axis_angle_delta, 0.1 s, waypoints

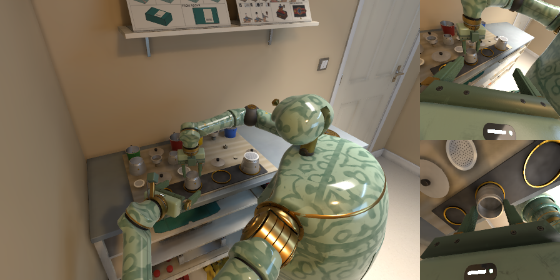R 525 -20 954, 0 -1 -100, -73 -68 0, 56. L 401 181 1089, 16 -94 -32, -98 -17 2, 110. Base. Camera -4 592 1637, 49 -69 -53, -81 -58 0

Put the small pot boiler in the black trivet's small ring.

right position: 0.0 -0.1 -1.2; rotation: 0.98 0.04 0.19 0.5; gripper: 4.6
left position: 0.0 -0.1 0.0; rotation: -0.76 0.62 0.20 0.7
